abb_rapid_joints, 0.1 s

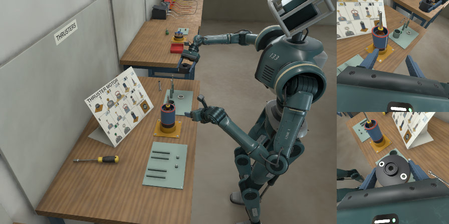R joints 35 69 -38 83 -61 62 -68, 510 -367 224, 37 66 -65, 87 -49 0, 83. L joints 10 31 -20 120 -119 59 -28, 445 77 215, 44 -75 -50, -87 -50 -1, 75. Torso joints 479. Base. Camera 489 1115 990, 7 -80 -60, -100 -8 0
T_ROB_R: MoveAbsJ [34.9,69.3,-38.1,82.6,-61.4,61.7,-68.1], vmax, fine, tool0;
T_ROB_R: g_MoveTo 82.5;
T_ROB_L: MoveAbsJ [10.1,30.6,-20.4,119.6,-118.6,59.2,-27.7], vmax, fine, tool0;
T_ROB_L: g_MoveTo 75.4;
Set_torso [478.6];
Set_base [0.0,0.0,0.0];

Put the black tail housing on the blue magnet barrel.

T_ROB_R: MoveAbsJ [34.5,70.1,-38.4,85.9,-62.2,59.5,-65.3], vmax, fine, tool0;
T_ROB_R: g_MoveTo 72.5;
T_ROB_L: MoveAbsJ [10.0,30.7,-20.4,119.7,-118.5,59.2,-27.7], vmax, fine, tool0;
Set_base [0.1,0.2,0.0];
